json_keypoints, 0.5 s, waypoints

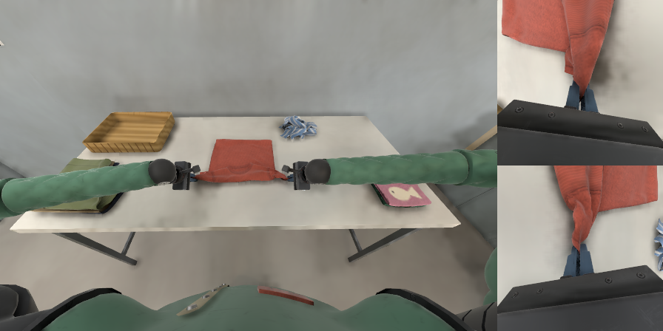R 596 -189 821, 50 21 -84, 86 0 51, 3. L 595 246 822, 51 -21 -84, -86 0 -52, 5. Base. Head 0 48. Camera 139 1 1424, 67 0 -75, 0 -100 0
{"right": {"points": [535.8, -214.1, 921.9, 586.1, -189.4, 815.2, 606.1, -189.4, 827.1]}, "left": {"points": [534.5, 271.1, 922.8, 584.3, 246.2, 815.7, 606.0, 246.1, 828.8]}, "base": [0.0, 0.0, 0.000], "head": [0.001, 0.836]}

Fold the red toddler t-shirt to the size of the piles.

{"right": {"points": [553.2, -225.1, 944.0, 569.6, -203.4, 823.3, 625.1, -203.3, 845.7]}, "left": {"points": [551.0, 280.7, 945.0, 568.0, 259.7, 824.4, 623.0, 259.7, 846.8]}, "head": [0.001, 0.835]}
